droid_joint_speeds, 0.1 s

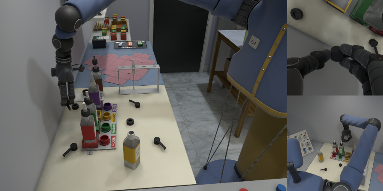R joints 110 22 -123 77 -64 16 41, 971 -172 164, 15 -1 -99, -25 97 -4, 15, tips 0 -18 175, 15 18 177, -15 19 177. Torso joints 687. Base. Camera 848 684 710, -22 -80 -55, -96 26 0

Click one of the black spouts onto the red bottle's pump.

[0.31, -0.04, 0.01, 0.07, 0.01, 0.49, -1.33, 1.00, 0.000, 0.000, 0.000, 0.000, 0.000, 0.000, 0.000, 0.000, 0.000, -0.001, 0.000, 0.000, 0.00]
